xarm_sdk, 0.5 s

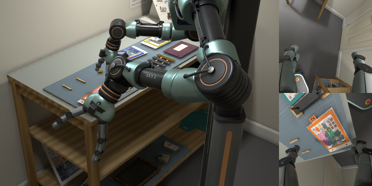R 383 -246 107, 29 3 -96, -42 90 -10, 126, tips 0 -73 145, 12 72 147, -12 72 146. L 379 409 282, 55 31 -77, 80 -44 40, 126, tips 0 75 145, 12 -74 147, -12 -74 147. Base. Camera 186 1311 1008, 2 -85 -53, -100 -3 1
right.set_servo_cartesian([382.6, -245.6, 107.0, -173.9, 16.1, -153.4])
right.set_gripper_position(850)
right.move_thumb(0.0, -73.4, 145.2)
right.move_index(11.5, 71.8, 146.6)
right.move_middle(-11.5, 72.4, 146.2)
left.set_servo_cartesian([378.8, 409.4, 282.3, 152.6, -29.5, 75.5])
left.set_gripper_position(850)
left.move_thumb(0.0, 75.1, 145.4)
left.move_index(11.5, -74.1, 146.5)
left.move_middle(-11.5, -74.1, 146.5)
base.move(0.0, 0.0, 0.0)

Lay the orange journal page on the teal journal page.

right.set_servo_cartesian([397.5, -227.0, 70.3, -180.4, 0.2, -122.8])
right.set_gripper_position(848)
right.move_thumb(0.0, -73.3, 145.3)
right.move_index(11.5, 72.4, 146.1)
right.move_middle(-11.5, 72.4, 146.1)
left.set_servo_cartesian([379.8, 409.9, 281.7, 152.6, -29.5, 75.5])
